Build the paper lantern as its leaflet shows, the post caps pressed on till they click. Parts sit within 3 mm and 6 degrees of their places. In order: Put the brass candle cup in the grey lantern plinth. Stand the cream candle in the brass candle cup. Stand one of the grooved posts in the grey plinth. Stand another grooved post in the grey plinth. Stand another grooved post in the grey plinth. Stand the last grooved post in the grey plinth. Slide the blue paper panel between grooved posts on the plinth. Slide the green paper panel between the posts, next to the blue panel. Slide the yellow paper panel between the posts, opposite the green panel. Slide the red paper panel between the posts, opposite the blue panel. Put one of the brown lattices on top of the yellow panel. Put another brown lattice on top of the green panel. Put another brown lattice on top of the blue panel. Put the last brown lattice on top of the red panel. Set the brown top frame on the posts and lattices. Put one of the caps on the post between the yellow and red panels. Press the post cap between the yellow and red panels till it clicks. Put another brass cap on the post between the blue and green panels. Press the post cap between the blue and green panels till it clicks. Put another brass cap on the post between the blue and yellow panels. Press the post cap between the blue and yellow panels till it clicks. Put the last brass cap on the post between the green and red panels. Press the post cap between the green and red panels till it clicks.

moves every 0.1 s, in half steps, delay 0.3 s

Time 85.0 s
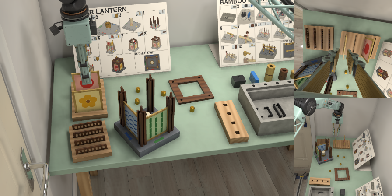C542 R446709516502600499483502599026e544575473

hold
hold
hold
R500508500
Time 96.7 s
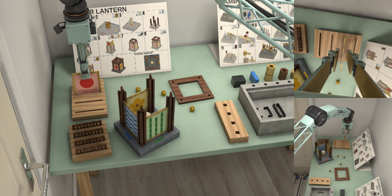C542 R441724544500600500484500599026e537598491

R500500500500500500473
hold
hold
hold
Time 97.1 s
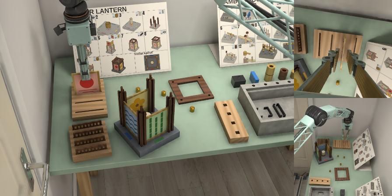C542 R441725544500600500484500599026e537598491

hold
hold
hold
hold
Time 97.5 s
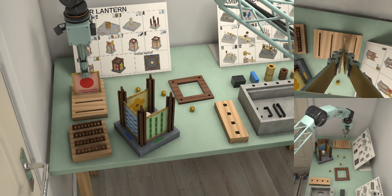C542 R441725544500600500484500599004e537598491

R500490500
R500476500
R502456498500502500500
R505442497500506500500
R517424489500514500500
R531414480498522498500
R547412472498528498500
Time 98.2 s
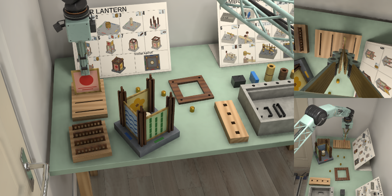C542 R441722544500600500484500599003e538595490

R557418466498532498500
R567424460498534498500
R571430457498538498500
R576438456497540495500
